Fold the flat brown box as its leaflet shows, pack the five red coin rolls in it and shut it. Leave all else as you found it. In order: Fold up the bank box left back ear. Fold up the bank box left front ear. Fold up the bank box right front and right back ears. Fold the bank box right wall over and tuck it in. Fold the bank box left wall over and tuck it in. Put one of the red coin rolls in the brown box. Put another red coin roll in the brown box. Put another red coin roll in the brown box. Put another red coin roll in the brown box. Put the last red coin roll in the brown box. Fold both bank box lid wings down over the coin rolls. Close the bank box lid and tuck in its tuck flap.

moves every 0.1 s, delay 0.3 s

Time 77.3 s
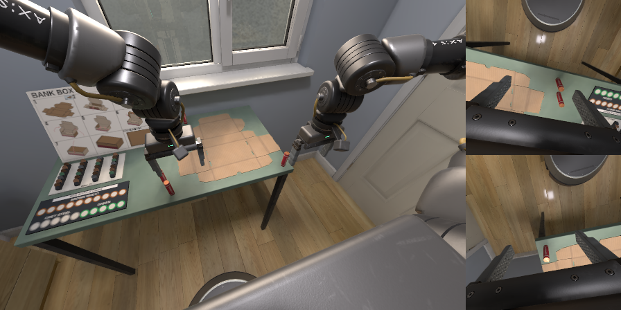C548 R561605342500600500405500468110e618521326 L463598326500600500405500468110e429490286

hold
B504500495
B513500481
B525499462
R501502502 B535498446
L502502505 B541498438
R502501502 B543498437
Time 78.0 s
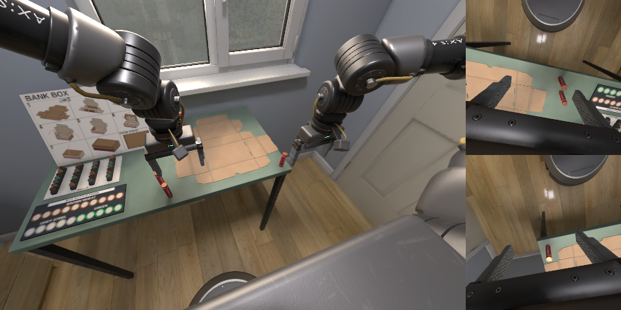C548 R561604342500600501405500468110e618521328 L463598327500600500405500468110e429490287

B541498440
B534498449
L500499497 B523499465
B510500485
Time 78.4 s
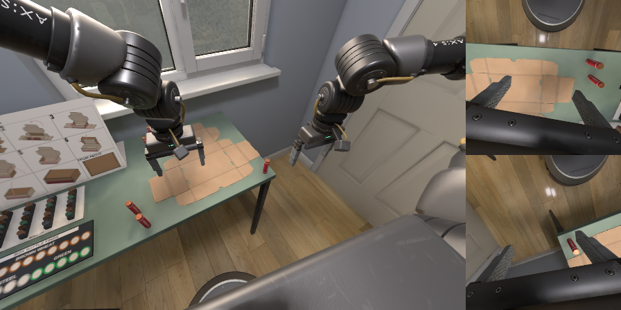C548 R561605341500600500405500468110e618521325 L463599326500600500405500468110e429490285

R498499498 L499498496
L498498496
hold
hold
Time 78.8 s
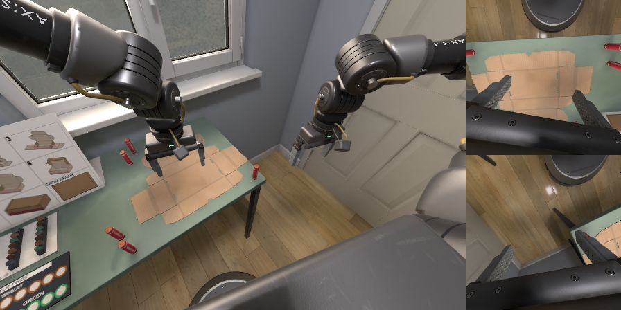C548 R561605341500600500405500468110e617521325 L463599326500600499405500468110e429490285

hold
hold
hold
hold
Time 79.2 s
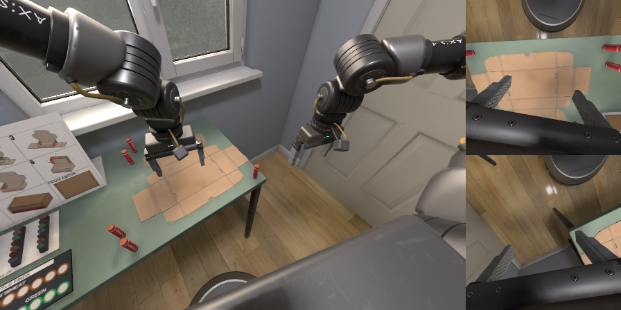C548 R561605342500600500405500468110e617521326 L463599326500600500405500468110e429490285

hold
hold
R495502501500498500500 L497502502500495500500
R487503501500496500500 L493505503500488500489
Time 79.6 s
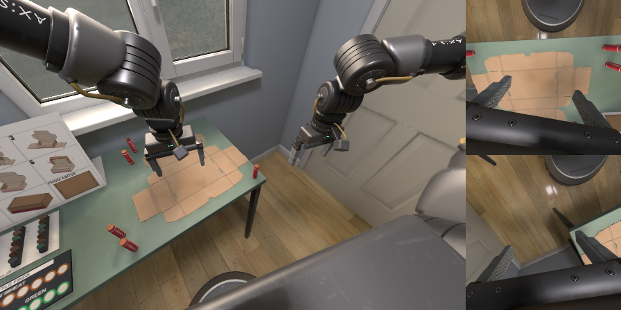C548 R561605342500600500405500468110e618521327 L463598326500600500405500468110e429490286

R477505503501493500500 L487509506500478500500
R468507506501491500500 L481512509500469500482e480516510
R459509507501488501500 L476516511500460500500e467526514
R453510508502486501500 L472518512500454500489e465531515
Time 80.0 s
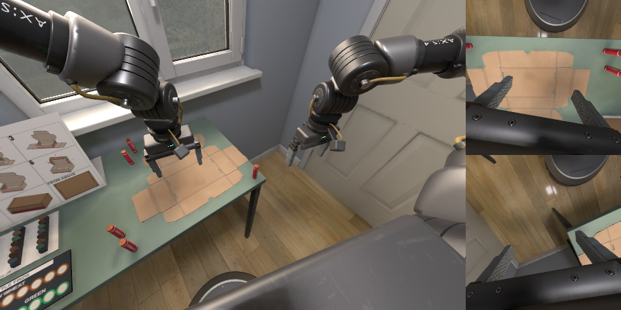C548 R556606342500600501407500463110e613520330 L460600328500600500412500453099e426492287

R451511508502485501500 L470520512500452500500e464533513
R450511508502485501500 L470519511500451500489e468531510
R451511507502485501500 L471519510500451500500
R451511507502485501500 L471519510500450501490
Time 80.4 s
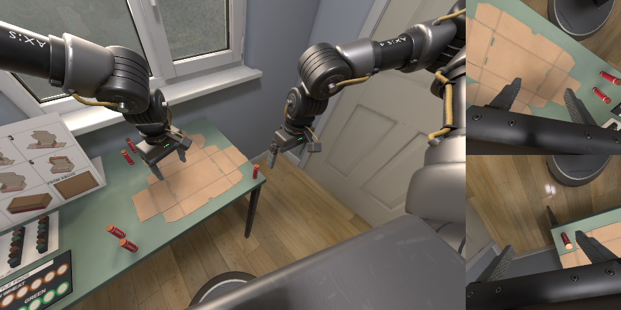C548 R536611346499600503417501444110e596519339 L449608333500600499462500408070e414503293

R452511507502485501500 L471519509501452501500
R451512508501485501500e452505510 L471520509501451501488
R451514508501485501500 L472520508501450501500
R452515507502486502500 L473520506500450501490
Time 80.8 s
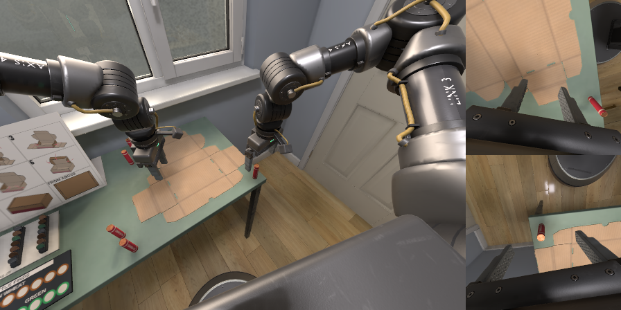C548 R519615348498600504429501430110e576521345 L438615336500600499521500402056e403514295

R453518506501486502500 L475519505500451501500
R455520506501487502500 L478519504501451501488
R456522506501487502500e460517502 L478520504501451501500e487521500
R456523506501487503500e463517500 L478520503501451501478
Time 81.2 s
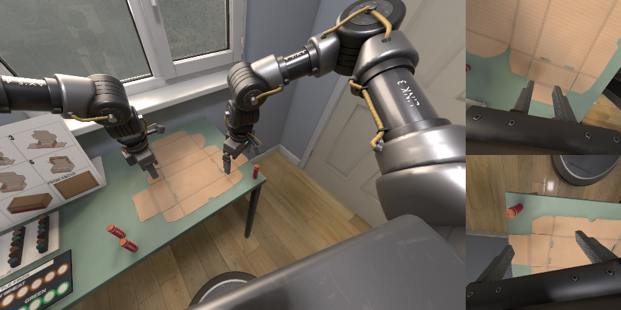C548 R500621351495600505444501417110e558525348 L428623339499600499578500438033e396523295

R456524506501487503500e462518498 L479520503500451501500
R458523506500487502500 L480519503500452502500
R462520506500488502500 L482517503500456502500
R467518505500490502500 L485515502500462501500
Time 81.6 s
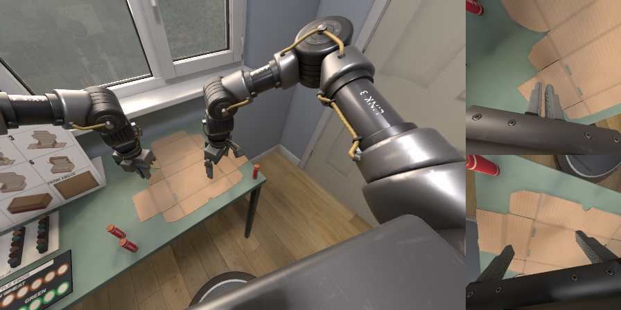C548 R481631353491600504461500408110e542532348 L419631340498600499600502502000e390532295

R476514503501493502500 L490511502501472501500
R484508502501495501500 L493507501501482501500
R492504501 L497503500500491501500
L499501500500497500500
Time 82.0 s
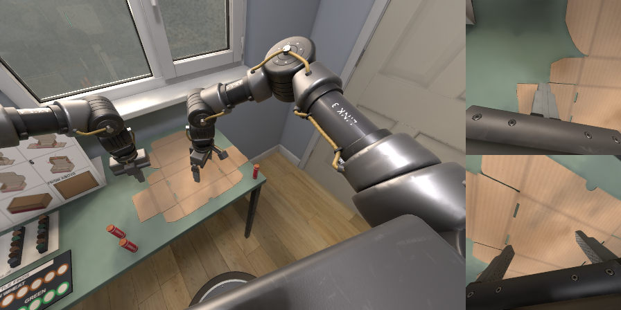C548 R468638355489599503474500403110e530539346 L413637341497600498585503552000e388540295

hold
hold
hold
R500504500 L500503501
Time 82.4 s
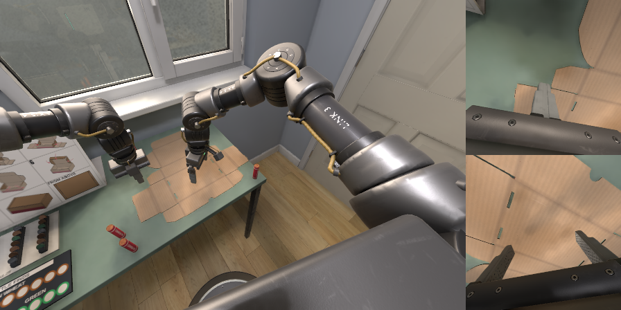C548 R466639356489599503476500403110e528540346 L411638341497600498581504559000e387541295

R500509500 L499507502
R500514500 L497512503
R499514500 L496513503
R499512499 L497510502
R500509499
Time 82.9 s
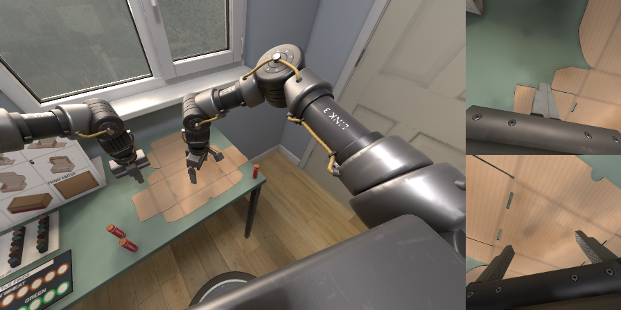C548 R466642356488599503476500403110e527543346 L411641342497600498581503559000e387543296

R501507499 L500501500
R500506500
R500507500
R500508500
